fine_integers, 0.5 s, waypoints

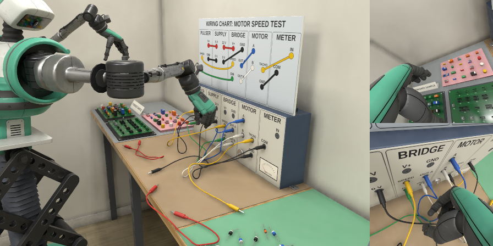R 515 -422 144, 11 33 -94, 32 -90 -28, 7, tips 15 31 124, 15 63 125, 6 43 74, -10 40 66, -22 39 60. L 512 113 353, 0 0 -100, -100 0 0, 96, tips 15 12 123, 21 -106 124, 4 -106 125, -13 -107 122, -28 -104 102. Base. Camera -320 -1164 510, 67 67 -31, 70 -71 -1
51458,-42195,14417,-27796,-4308,-2381,747,1496,3066,12433,1548,6301,12532,648,4326,7412,-993,3999,6606,-2165,3887,5954,51183,11276,35319,22201,-22208,63,9600,1509,1198,12309,2107,-10569,12422,399,-10624,12529,-1252,-10686,12156,-2814,-10441,10220,0,0,0

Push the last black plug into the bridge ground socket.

48372,-41374,12941,-25811,-11841,-1113,778,1497,2900,12446,1538,6333,12551,642,4370,7379,-996,4007,6567,-2144,3889,5959,51209,11217,35300,22212,-22210,6,9600,1509,1198,12309,2107,-10569,12422,399,-10624,12529,-1252,-10686,12156,-2814,-10440,10220,-1,0,3
